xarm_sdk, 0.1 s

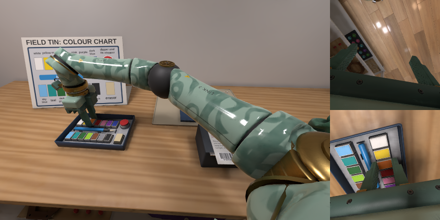R 689 -145 28, 0 0 -100, 64 -77 0, 29. L 338 308 105, -2 0 -100, 0 100 0, 110. Base. Head -46 37. Camera 221 -62 368, 55 -57 -61, -72 -69 0
right.set_servo_cartesian([689.0, -144.9, 27.8, -180.0, -0.1, 39.8])
right.set_gripper_position(222)
left.set_servo_cartesian([337.5, 307.9, 105.2, -179.9, -1.4, -179.9])
left.set_gripper_position(850)
base.move(0.0, 0.0, 0.0)
head.move(-46.3, 37.5)

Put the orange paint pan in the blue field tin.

right.set_servo_cartesian([688.0, -145.6, 22.8, -180.0, -0.1, 39.8])
right.set_gripper_position(0)
left.set_servo_cartesian([337.7, 307.9, 105.3, -179.9, -1.3, -179.9])
base.move(0.0, -0.1, 0.0)
